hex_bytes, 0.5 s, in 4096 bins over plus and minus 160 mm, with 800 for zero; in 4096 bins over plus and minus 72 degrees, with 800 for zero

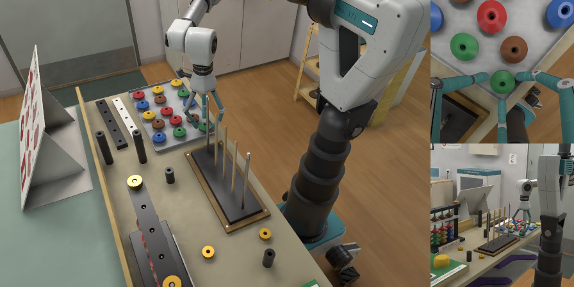R -36 726 817, 0 100 0, 84 0 55, 52, tips 0 -32 200, 28 16 200, -28 16 200. Base. Camera 765, 0 71 70, 100 0 0

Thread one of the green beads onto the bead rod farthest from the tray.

7F37FC86F800800800D9680087D7EA7727AF7E48847B57E3800800800
